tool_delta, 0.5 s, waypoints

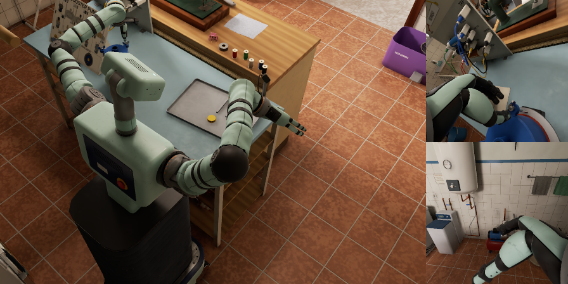R 258 959 839, 58 71 40, 59 -2 -81, 81, tips 13 -10 103, 18 89 104, 3 90 105. L -395 1172 1533, 2 99 -12, 22 -13 -97, 23, tips 13 -22 105, 20 -57 106, 5 -57 105. Base. Camera 1438, 1 79 62, 100 -1 0

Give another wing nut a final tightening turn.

R500500500i500500500 L500498524500500498499t500500500i500500500m500500500 B500500500
